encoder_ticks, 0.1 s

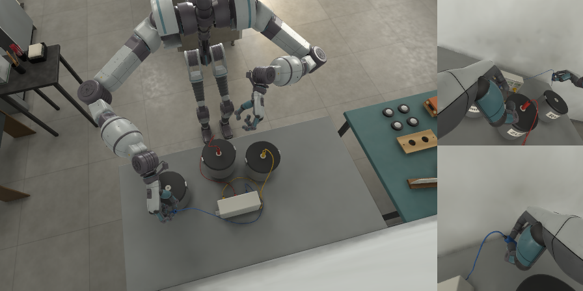R joints 91 58 -73 90 44 -41 92, 923 -345 244, 43 49 -76, 83 -55 12, 1, tips 24 43 133, 27 73 135, 9 56 78. L joints 59 49 -41 138 35 -65 105, 606 35 298, 20 -79 -59, -97 -26 3, 18, tips 24 -31 133, 26 -85 135, 9 -54 93. Torso joints 494. Base. Camera 1167 -157 1305, -43 6 -90, 24 97 -5
3081,2702,1223,3068,2550,1580,3099,1,24,43,133,27,73,135,9,56,78,2715,2610,1581,3616,2445,1309,3241,18,24,-31,133,26,-85,135,9,-54,93,494,0,0,2048

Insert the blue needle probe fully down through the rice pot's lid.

3019,2727,1277,3131,2471,1612,3248,0,26,57,127,30,59,128,9,55,79,2715,2609,1580,3616,2444,1308,3241,18,25,-32,133,26,-86,135,9,-54,93,494,0,0,2048
